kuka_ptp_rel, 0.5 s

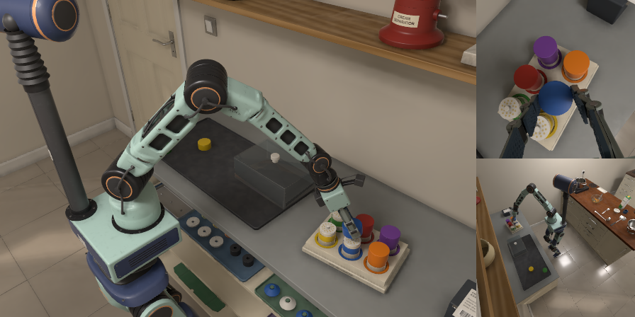R joints 55 36 17 104 -25 16 15, 494 -398 966, 36 -25 -90, -59 -81 0, 57. Torso joints 412. Base. Camera -310 -869 1865, 52 62 -59, 75 -66 -5

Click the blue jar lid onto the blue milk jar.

PTP_REL {A1 -2.75, A2 3.31, A3 -3.49, A4 0.27, A5 -1.01, A6 -4.17, A7 1.43}
GRIP(47.6)
